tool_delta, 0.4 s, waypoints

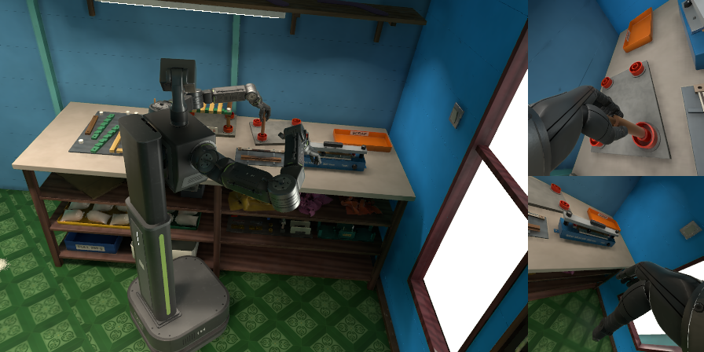R 242 908 1326, 0 100 0, 78 0 62, 81, tips 13 -10 103, 18 89 104, 3 90 105, -11 90 102, -24 88 86. L 86 1039 1921, 0 100 -1, -78 -1 -62, 14, tips 13 -25 104, 18 -51 105, 3 -51 106, -11 -45 102, -24 -46 92. Base. Camera 1184, 5 59 80, 100 -8 0

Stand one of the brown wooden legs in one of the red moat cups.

R500500500 L501500503500500500486t500492498i499505499m500506498l500500500
